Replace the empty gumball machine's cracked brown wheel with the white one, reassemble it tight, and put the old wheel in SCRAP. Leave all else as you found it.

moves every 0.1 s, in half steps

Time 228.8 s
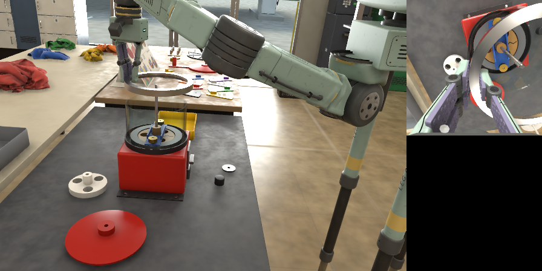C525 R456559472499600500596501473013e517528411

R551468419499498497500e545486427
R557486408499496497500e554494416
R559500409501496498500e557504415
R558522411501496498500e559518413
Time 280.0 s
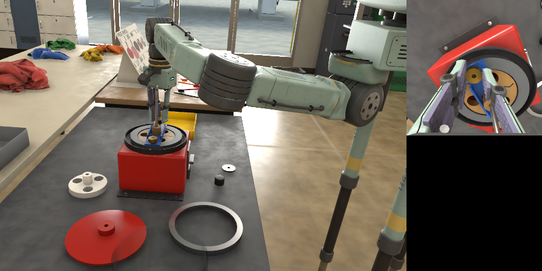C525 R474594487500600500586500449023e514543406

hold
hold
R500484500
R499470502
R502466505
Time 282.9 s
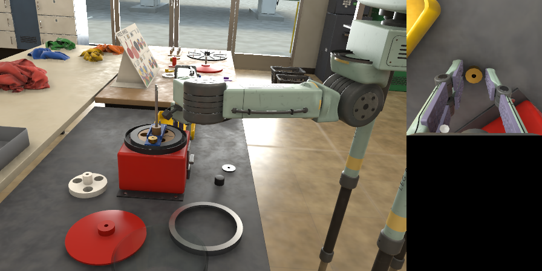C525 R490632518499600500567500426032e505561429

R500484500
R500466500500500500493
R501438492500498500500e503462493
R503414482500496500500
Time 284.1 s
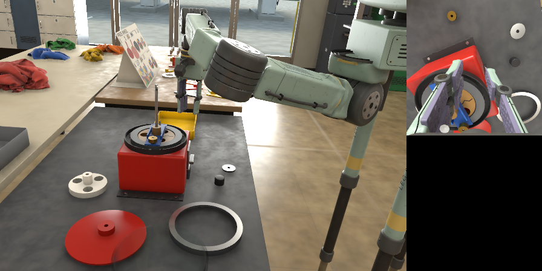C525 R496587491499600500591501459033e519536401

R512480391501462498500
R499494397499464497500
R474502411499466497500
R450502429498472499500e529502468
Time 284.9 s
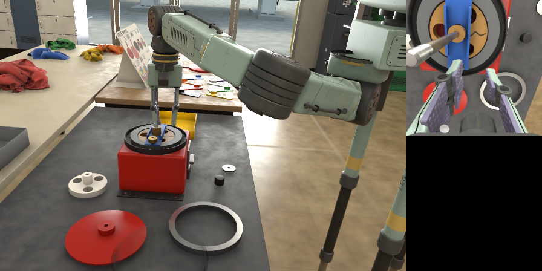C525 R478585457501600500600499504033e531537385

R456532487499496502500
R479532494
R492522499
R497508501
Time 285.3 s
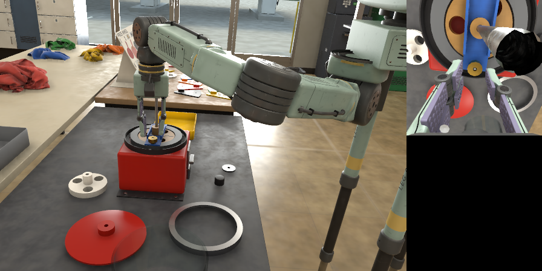C525 R472591455500600500600500506033e529541386

hold
hold
R502504501
R503508503
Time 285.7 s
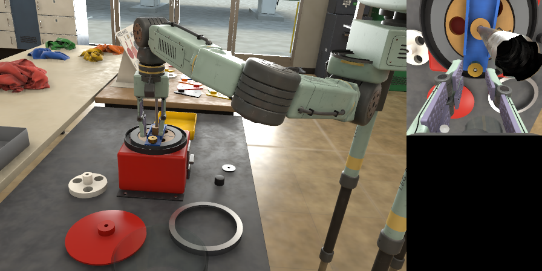C525 R472591456500600500600500506033e529541386

R503514503
R502516501
R501516498
R500514500500500500467
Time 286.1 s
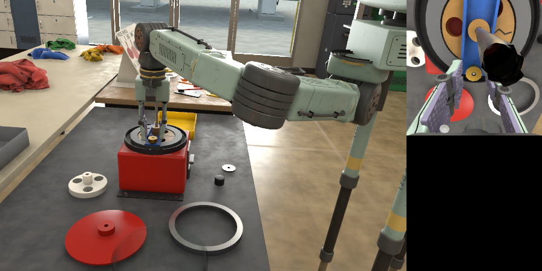C525 R473594456500600500600500506033e529543385

R500508500
R500504500
hold
R500502500500492500500
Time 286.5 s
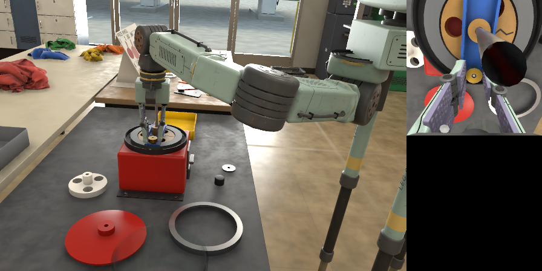C525 R473595456500600500600500506023e529543385

R500502500500454500500e504486500
R500502500500410500500
R500500500500388500500e506474502
R500500500500384500500
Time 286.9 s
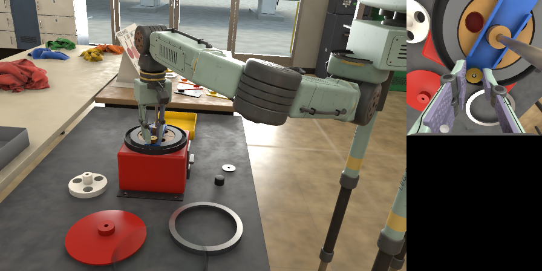C525 R473595456500600500584500554023e529540386

R500500500500384500500e504472506
R500500500500386500500
R500500500500386500500e506470507
R500500500500388500500
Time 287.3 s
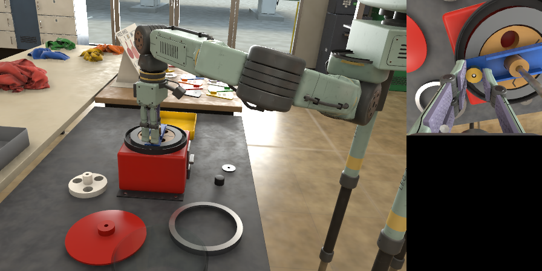C525 R473595456500600500518500598023e530535387

R500500500500386500500
R502500501502386501500e503498499
R502500501502384501500
R502500501502392501500e500500500
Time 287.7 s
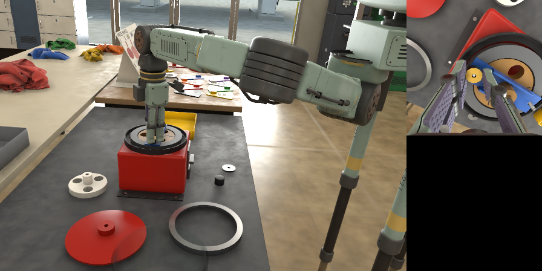C525 R473595456500600499441500581023e531532387

R502500501503430499500e497512497
R502500501502484501510
R502500501500542500506
R500498500500588500500
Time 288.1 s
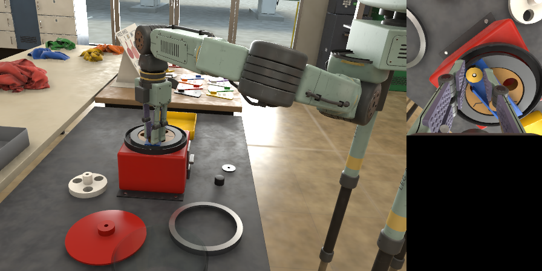C525 R473595456500600499427500568029e531534387

R500498500501610498500
R500498500500614500500e493530497
R500498500500616500500
R500496500500614500500e497520497
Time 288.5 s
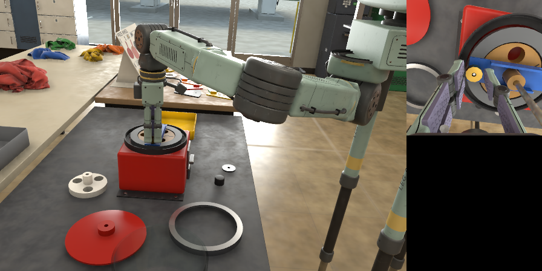C525 R473595456500600500499500600029e529541386

R500500500500612500500
R500500500500614500500e496518499
R500502500500616500500
R500500500500614500500e496516500
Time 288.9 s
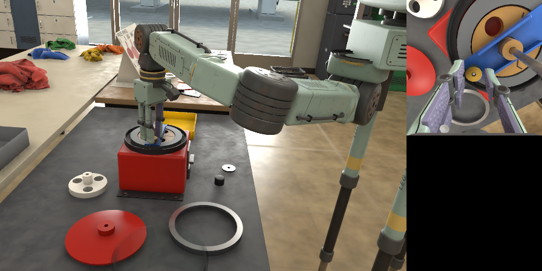C525 R473595456500600500571500570029e528545385

R500502500500614500500
R500502500499606502486e498514499
R500502500500568500500
R500500500500516500500
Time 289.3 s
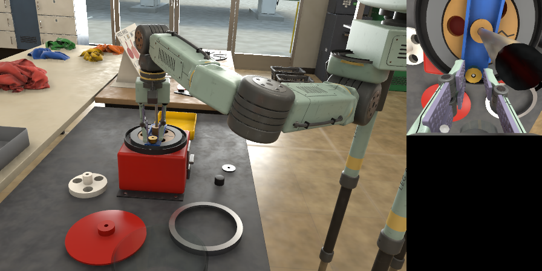C525 R473595456500600500600500508024e528549385

R500500500500458500500
R500500500500412500500e501484503
R500500500500392500500
R500500500500386500500e504478501
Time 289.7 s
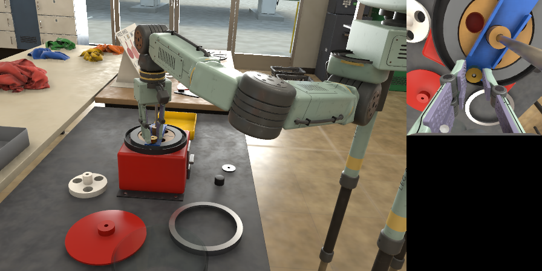C525 R473595456500600500584500554023e528547385

R500500500500386500500
R500500500500388500490e504478501
R502500501500386500500
R502500501500386500500e506476502
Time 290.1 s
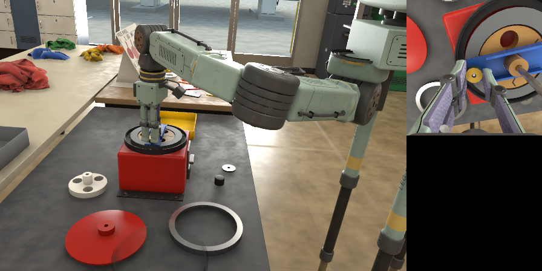C525 R473595456499600500528500596023e529542385

R502500501501384498500
R502500501501388498500e505474504
R502500501501386498500
R502500501500396500500e508474501
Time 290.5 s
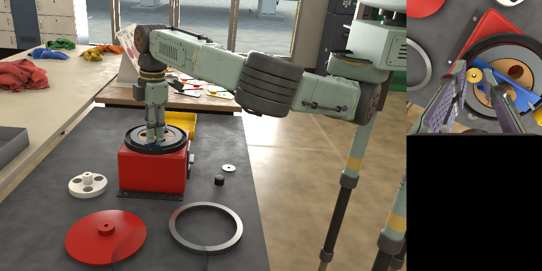C525 R472595456500600500441500581022e530537386

R502500501500430500500
R502500501500482500510
R502498501500542500506
R502498501500588500500e494520498
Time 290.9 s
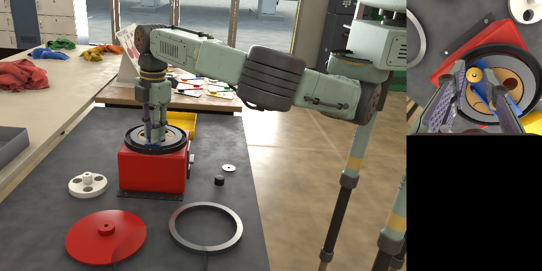C525 R473595456500600500427500569029e530536386

R500498500500610500500
R500500500500616500500e494522498
R499500502500616500500
R499500502500614500500e494522500
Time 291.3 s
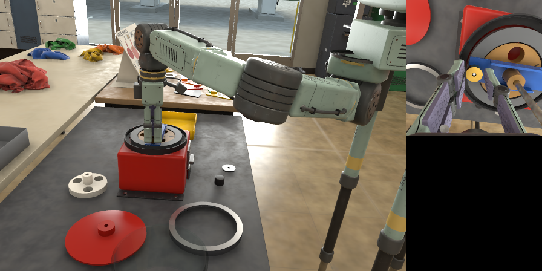C525 R473595456500600500499500600029e529541386

R500500500500612500500
R500500500500612500500e496516500
R500500500498612499500
R500500500500616500500e496516500
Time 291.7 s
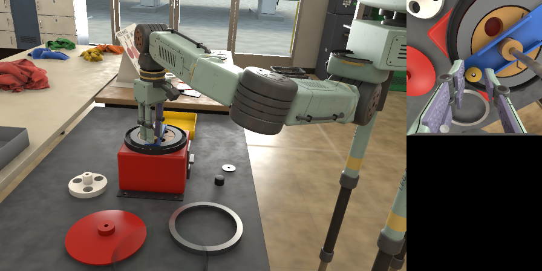C525 R473595456500600500572500570029e528545386

R500502500500614500500
R501504498500606500500
R500504500500570500500e497510501
hold
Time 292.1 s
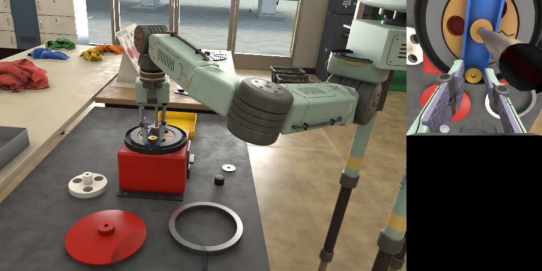C525 R473595456500600500600500508029e527549385

R500498500499504502500
hold
hold
R500500500500498500487
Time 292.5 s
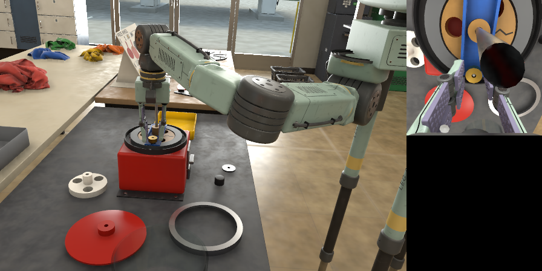C525 R473595456500600500600500506029e527549385

R500500500500490500500
R500500500500454500500
R500500500500414500500e502488501
R500500500501390498500
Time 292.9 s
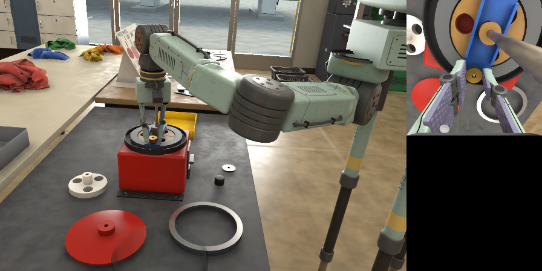C525 R473595456499600500593501536023e528548385

R501500498501386498500e504480500
R501500498500388500490
R501500498500386500500e506476500
R503500499500384500500
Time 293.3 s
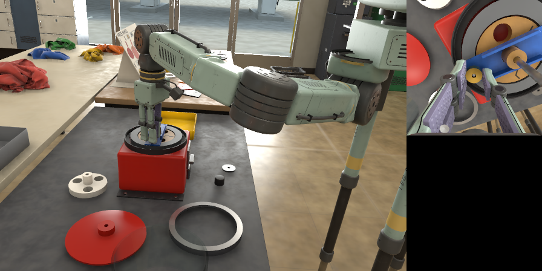C525 R472595456500600500538500592023e528544385

R502500501500384500500e506474502
R502500501501386498500
R502500501501386498500e506474502
R502500501501386498500
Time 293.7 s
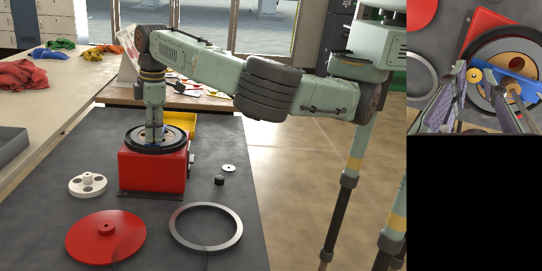C525 R472595456500600500458500591023e530539386

R502502501500392500500e507474503
R502502501500434500500
R502500501500484500510
R502500501501542498506
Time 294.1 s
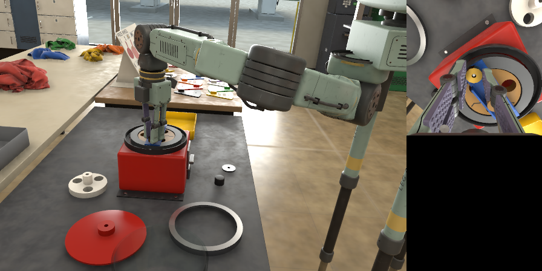C525 R472595456499600500420500560023e530535386

R502498501501588498500e495520496
R499498502500608500500
R500498500500614500500e494522498
R500500500500614500500
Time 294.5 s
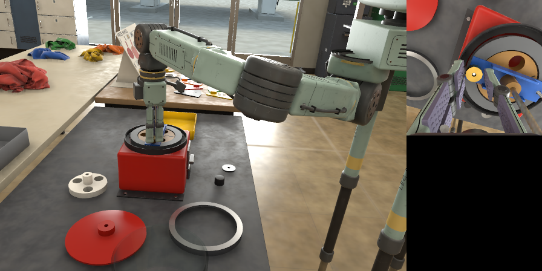C525 R473595456500600500468500595029e529540386

R500500500500614500500e497520497
R499500502500614500500
R500500500500612500500e496516500
R500502500500614500500
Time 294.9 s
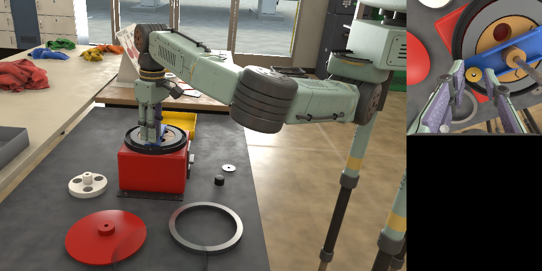C525 R473595456500600500555500583029e528545386

R500502500500614500500
R500502500500614500500e496518500
R500502500500608500487
R501502498499568502500
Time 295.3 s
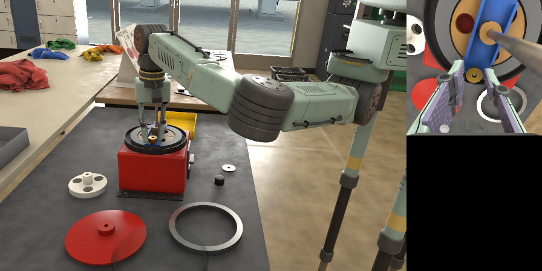C525 R473595456500600500598500518028e527549386

R500502500499520502500
R500500500500458500500e502488501
R500500500500412500500
R500500500500390500500e504482500
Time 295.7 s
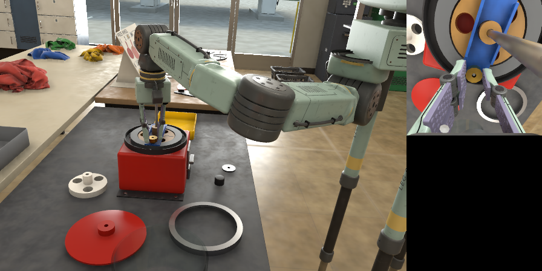C525 R473595456500600500593500536023e528548385

R500500500500386500490
R500500500500386500500e504480500
R500500500500384500500
R500500500500388500500e507478498
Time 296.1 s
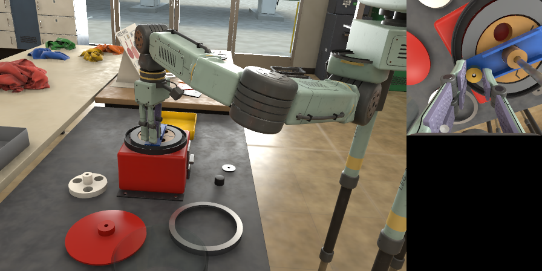C525 R473595456500600500537500593022e528544385

R500500500500386500500
R500500500500388500500e506476500
R500500500500384500500
R500500500502388501500e508474501
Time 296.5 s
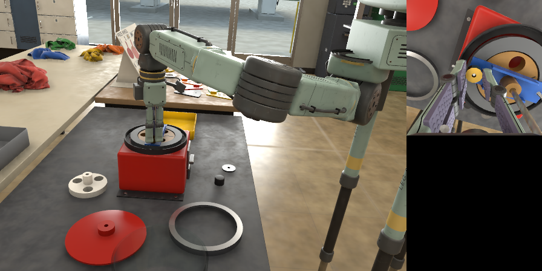C525 R473595456500600500458500591022e529539386

R500500500502394501500
R500500500500432500500
R502500501500482500510
R502500501500540500506e498506499
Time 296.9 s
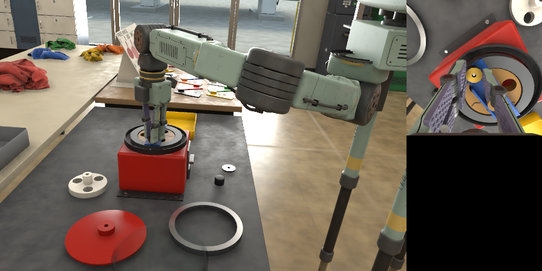C525 R473595456500600500421500561024e530536386

R500498500500586500500
R500498500500610500500e495524496
R500500500500614500500
R500500500500614500500e497520497
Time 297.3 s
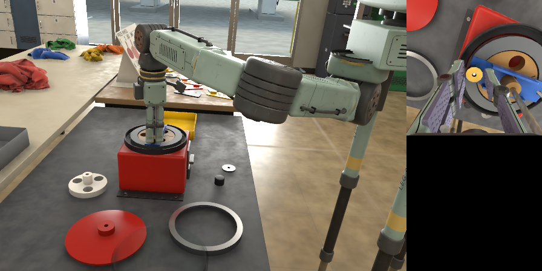C525 R473595456500600500478500598029e529541385

R500500500500614500500
R500498500500616500500e496518499
R500500500500612500500
R500502500500616500500e495514502
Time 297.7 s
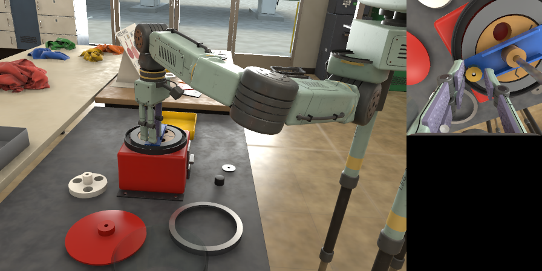C525 R473594456500600500547500588029e528545385

R500502500500614500500
R500502500499616502500
R500502500499606502487e495516502
R500502500498568499500
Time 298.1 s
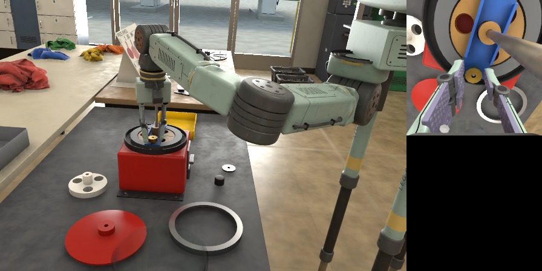C525 R473595456500600500598500518028e527549385

R500500500498520499500
R500500500500458500500
R500500500500412500500e505484498
R500500500500390500500
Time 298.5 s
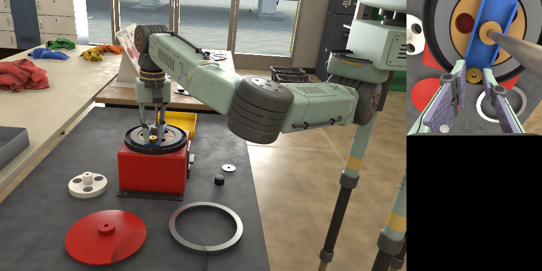C525 R473595456500600500593500537023e527548386

R500500500500386500490
R500500500500386500500e504482500
R500500500500386500500
R500500500500386500500e506474500
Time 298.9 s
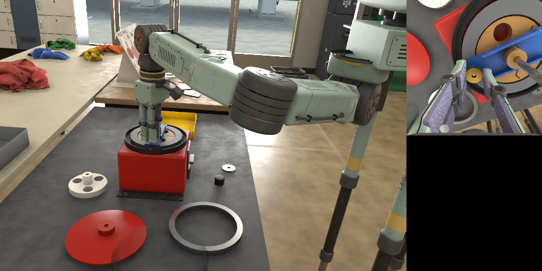C525 R473595456500600500538500592023e528545386

R500500500500384500500
R500500500500388500500
R502500501500386500500e506476502
R502500501500386500500
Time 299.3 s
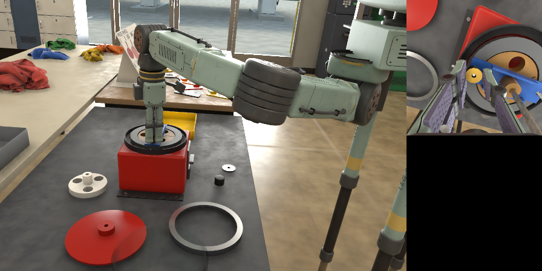C525 R472595456500600500468500595023e529540386

R502500501500392500500e508474501
R502500501500432500500
hold
hold
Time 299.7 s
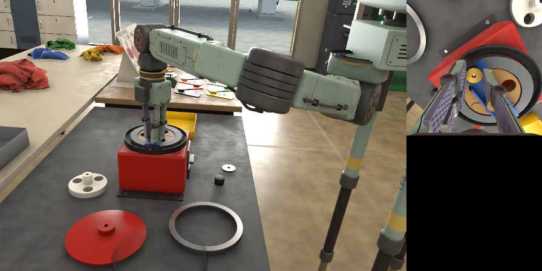C525 R472595456500600500419500559023e530536386

hold
hold
R502500501500510500510
R502500501500548500506
R502498501500588500500e498518495
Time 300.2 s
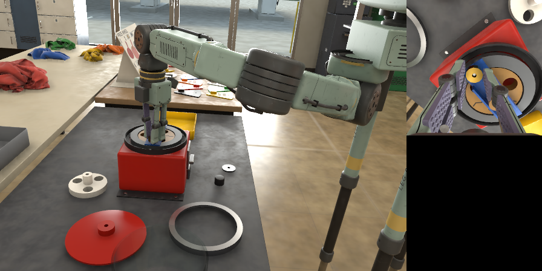C525 R473595456500600500422500563026e530537386

R500498500500610500500
R500498500500614500500e494522498
R500500500500616500500
R500500500500614500500e496520499
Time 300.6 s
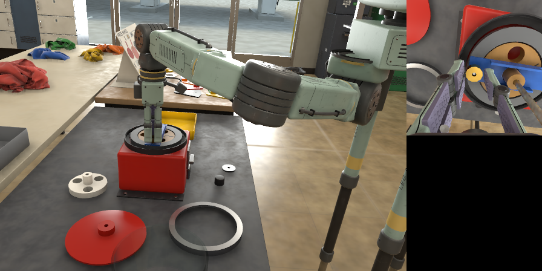C525 R473595456500600500498500600029e529542385

R499500502500614500500
R500500500500614500500e496518500
R500502500500614500500
R501502498500614500500e496518500
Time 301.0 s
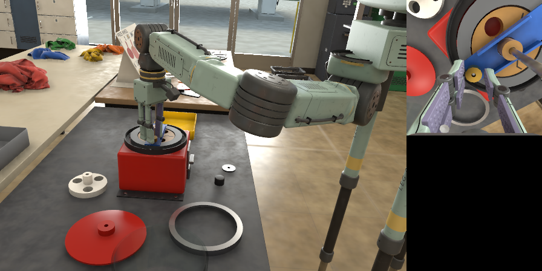C525 R473595456500600500572500570029e528547385

R500502500499614502500
R500502500499604502487e498514499
R500502500498566499500
R500500500498520499500
